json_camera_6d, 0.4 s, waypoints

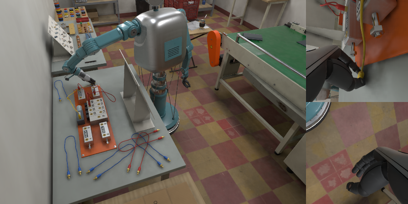R 387 -169 2226, 59 79 18, -39 7 92, 25, tips 15 27 124, 21 67 125, 4 67 126. L -478 -149 1626, 33 35 88, -85 -30 44, 2, tips 12 -33 125, 16 -58 126, 7 -44 73. Base. Camera 1795, 2 -75 -67
{"right": {"position": [0.387, -0.169, 2.226], "rotation": [-0.710, 0.612, -0.348, -0.387, 0.074, 0.919], "gripper": 0.025, "thumb": [0.015, 0.027, 0.124], "index": [0.021, 0.067, 0.125], "middle": [0.004, 0.067, 0.126]}, "left": {"position": [-0.478, -0.149, 1.626], "rotation": [-0.418, 0.887, -0.199, -0.846, -0.300, 0.440], "gripper": 0.002, "thumb": [0.012, -0.033, 0.125], "index": [0.016, -0.058, 0.126], "middle": [0.007, -0.044, 0.073]}, "base": [0.000, 0.000, 0.000]}

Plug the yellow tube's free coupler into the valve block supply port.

{"right": {"position": [0.387, -0.169, 2.226], "rotation": [-0.710, 0.613, -0.348, -0.387, 0.074, 0.919], "gripper": 0.025, "thumb": [0.015, 0.027, 0.124], "index": [0.021, 0.067, 0.125], "middle": [0.004, 0.067, 0.125]}, "left": {"position": [-0.477, -0.179, 1.599], "rotation": [-0.417, 0.887, -0.200, -0.846, -0.299, 0.442], "gripper": 0.000, "thumb": [0.014, -0.040, 0.123], "index": [0.017, -0.051, 0.123], "middle": [0.007, -0.044, 0.069]}, "base": [0.000, 0.000, 0.000]}
